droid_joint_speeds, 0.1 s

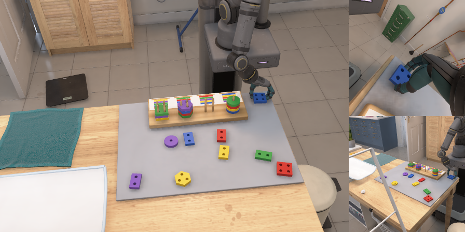R joints -19 27 -28 133 71 53 -152, 343 65 776, 0 0 -100, 9 100 0, 47, tips 13 8 105, 18 67 105, 3 68 105. Torso joints 493. Base. Camera 1454 -321 1813, -71 2 -70, 8 100 -5

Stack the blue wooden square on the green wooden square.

[0.00, -0.02, -0.01, -0.01, -0.02, 0.01, 0.02, 0.62, 0.000, 0.000, 0.000, 0.001, -0.011, 0.000, 0.000, 0.000, 0.000, 0.000, 0.000, 0.000, 0.00]
